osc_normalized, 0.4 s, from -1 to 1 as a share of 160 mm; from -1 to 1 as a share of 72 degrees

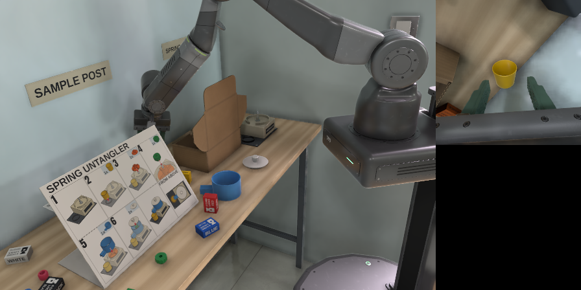R 681 -310 827, 21 -30 -93, 98 8 19, 58. Base. Camera 556 774 1321, -8 -89 -44, -99 12 -7

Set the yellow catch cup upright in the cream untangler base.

[0.011, -0.022, -0.147, 0.010, -0.022, 0.008, -0.05, 0.000, 0.000, 0.000]
